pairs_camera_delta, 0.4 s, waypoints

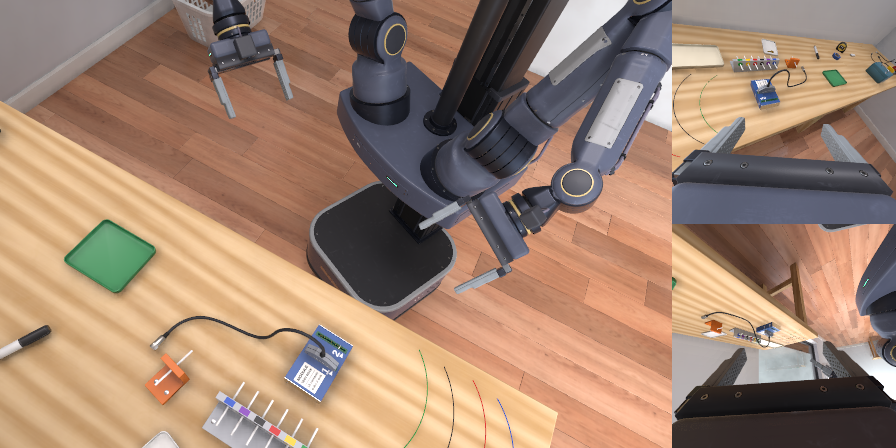R -147 -235 836, 32 92 24, 86 -39 34, 110. L 182 53 729, -83 48 29, -45 -88 16, 110. Camera 853, 11 -52 -85

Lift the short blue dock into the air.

R: position x=+0 y=+1 z=+0 | L: position x=-126 y=+93 z=+29 rotation rx=+3.8 ry=+2.8 rz=-10.6
